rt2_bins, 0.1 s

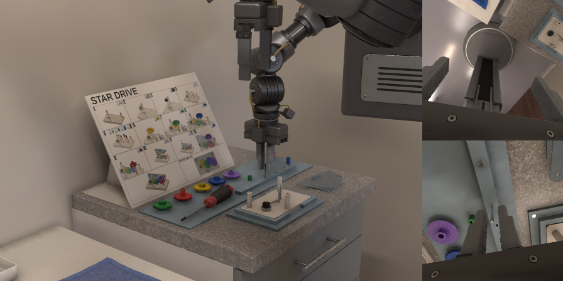R 425 -413 46, 0 0 -100, -96 29 0, 17. L 315 38 394, 0 0 -100, 0 -100 0, 110. Camera -27 1119 593, 35 -89 -29, -93 -37 0

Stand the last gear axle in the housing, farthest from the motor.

0 128 128 128 128 128 128 255 128 128 128 128 128 128 0
